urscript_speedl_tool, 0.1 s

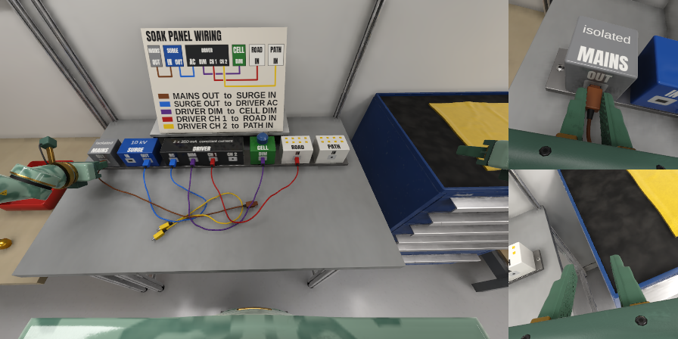R 487 327 304, 15 65 74, 98 0 -19, 40. L -501 507 416, -3 64 77, 100 1 3, 17. Base. Head 0 52. Camera 563, 0 79 62, 100 0 0

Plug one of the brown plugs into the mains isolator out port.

speedl(in_tool([0.000, 0.000, 0.000, 0.00, 0.00, 0.00]), a=5) # right
rq_move(163) # right
speedl(in_tool([0.012, 0.002, 0.015, 0.00, 0.00, 0.00]), a=5) # left
rq_move(254) # left
set_base([0.000, 0.000, 0.00])
set_head([0.00, 0.00])
